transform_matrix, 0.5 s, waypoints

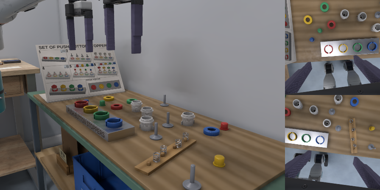R 401 -290 301, 0 0 -100, -10 -99 0, 128. L 440 37 281, 0 0 -100, 0 -100 0, 128. Base. Camera -18 -866 344, 63 74 -25, 76 -65 0
right matrix: 0.995 -0.100 0.001 0.401 -0.100 -0.995 0.003 -0.290 0.001 -0.003 -1.000 0.301; gripper: 0.128
left matrix: 1.000 0.000 0.000 0.440 0.000 -1.000 -0.001 0.037 0.000 0.001 -1.000 0.281; gripper: 0.128
base: 0.000 0.000 0.000

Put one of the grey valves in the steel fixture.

right matrix: 0.995 -0.101 0.002 0.400 -0.101 -0.995 0.003 -0.290 0.002 -0.003 -1.000 0.301
left matrix: 1.000 0.000 0.000 0.439 0.000 -1.000 0.000 0.037 0.000 0.000 -1.000 0.281
base: 0.041 0.001 0.023
